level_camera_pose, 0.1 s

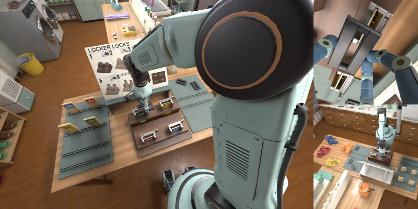R -67 512 355, 1 100 0, -31 1 95, 32, tips 0 -53 149, 7 6 146, -6 6 146. Base. Camera 715, 0 83 56, 100 0 0
R483628339501600500469501595032t500500500i500500500m500500500 B500500500

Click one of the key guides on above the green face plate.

R476631340500600499465501594017t500514499i496493497m504492497
